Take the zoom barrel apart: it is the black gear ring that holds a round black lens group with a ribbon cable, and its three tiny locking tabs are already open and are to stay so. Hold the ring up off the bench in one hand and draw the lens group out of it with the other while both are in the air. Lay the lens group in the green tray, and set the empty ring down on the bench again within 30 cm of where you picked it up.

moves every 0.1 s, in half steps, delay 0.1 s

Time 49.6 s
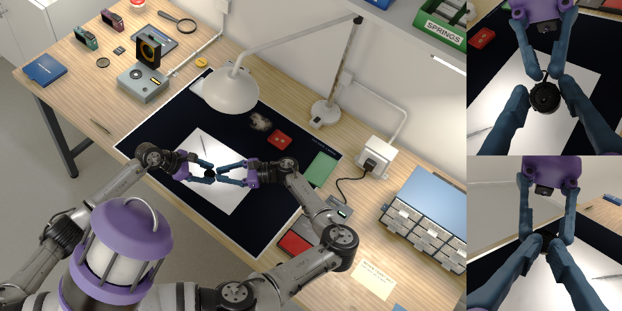C557 R504823443402521504505500600007e582785369 L500824444582556509511500401034e402807381

hold
hold
hold
R499496502
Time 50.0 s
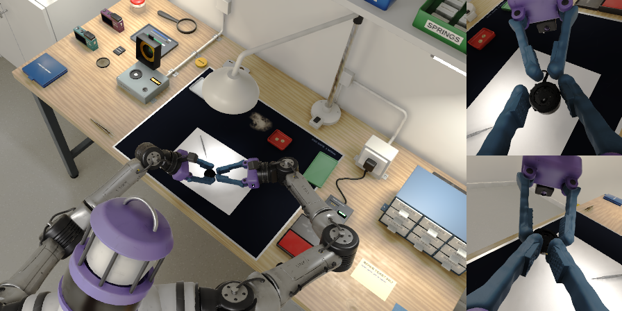C557 R504823443402521504504500600007e582785369 L501824444582556509511500401034e402807381

R499492502
R497490501
R495490502
R495490502
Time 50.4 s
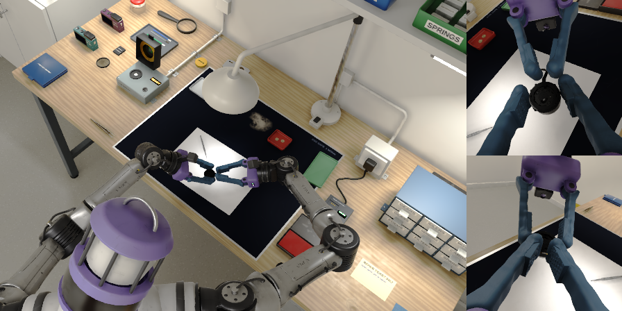C557 R504822443402521504504500600007e582784369 L501824444582556509511500401034e402807381

R495490502
R497488501
R499488502
R501486503
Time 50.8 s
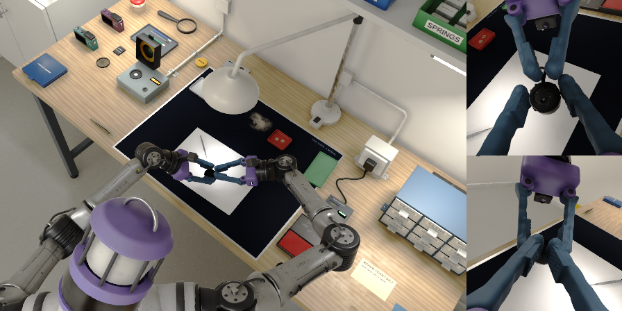C557 R503819443402521504504500600004e583784369 L501824444582556509511500401034e402807381

R501488504
R501488503
R501486503
R501486503
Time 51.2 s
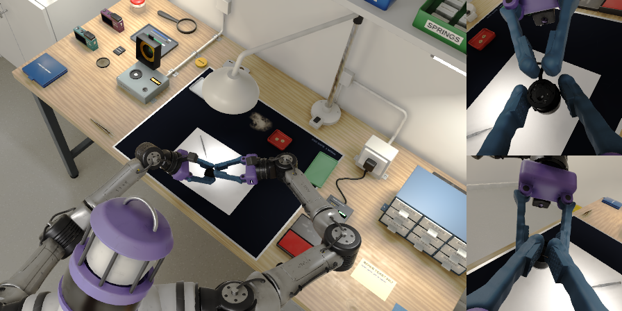C557 R503817443402521504504500600004e583783368 L501824444582556509511500401034e402807381

R502486501
R504486499
R506484500
R506482500
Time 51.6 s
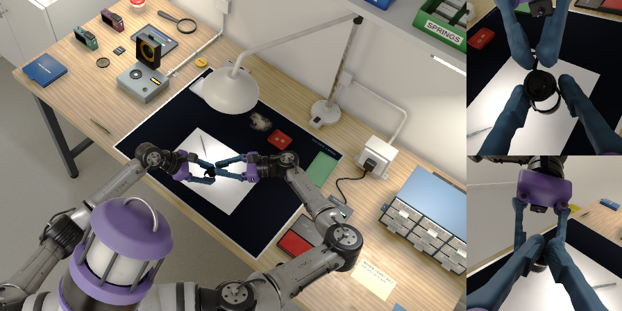C557 R503814443402521505505500600004e584782368 L501824443582556509511500401034e402807381

R507480498
R507476498
R509476499
R509480499
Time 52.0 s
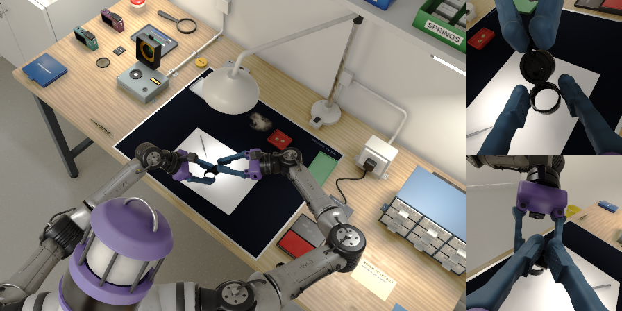C557 R505810443402521505505500600004e585780367 L501824444582556509511500401034e402807381

R509486499
R504492499
hold
R500500500
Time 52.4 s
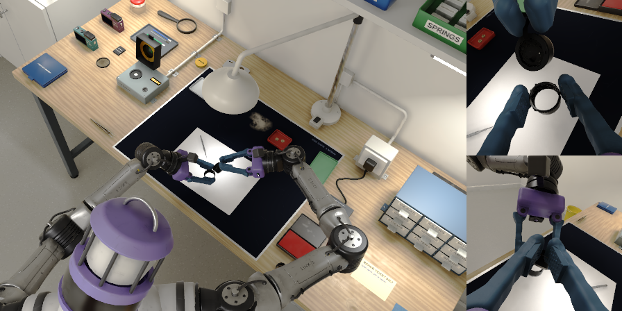C557 R506806443402521505505500600004e585779366 L501824444582556509511500401034e402807381

hold
R504500501500502500500
R525498502499506497500
R549496507497512497500
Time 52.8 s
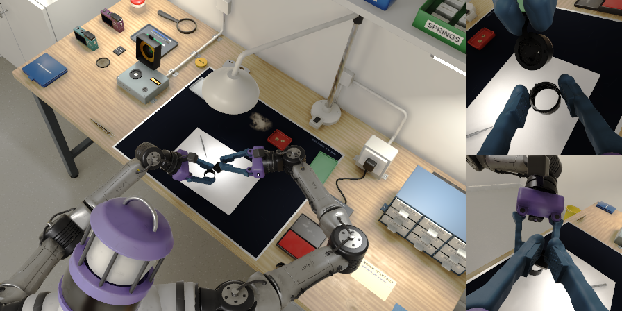C557 R507806443402521505505500600004e586779366 L501824444582556509511500401034e402807381

R569498514494522494500
R577504521493530491500
R579506524491534490500
R574508524491536490500
